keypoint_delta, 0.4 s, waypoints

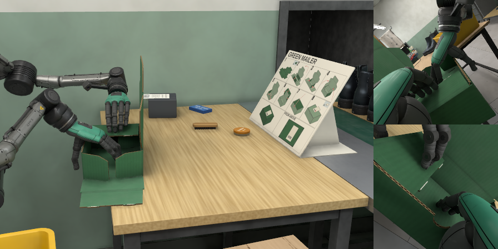R -253 450 1120, 8 100 3, 96 -9 25, 96, tips 15 -8 122, 21 106 124, 4 107 125, -12 107 122, -28 104 102. L -227 397 1251, 5 89 -45, -10 45 89, 68, tips 15 -5 124, 21 -88 125, 4 -88 126, -12 -88 122, -27 -89 109. Base. Camera 1211, 0 29 96, 100 0 0

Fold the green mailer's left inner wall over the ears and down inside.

R504507501492496497492504498t500500500m501501502r500501499l500500501 L501504482498500522498522527t500493500i500500499m500502500r500507500l500503500 B500500500
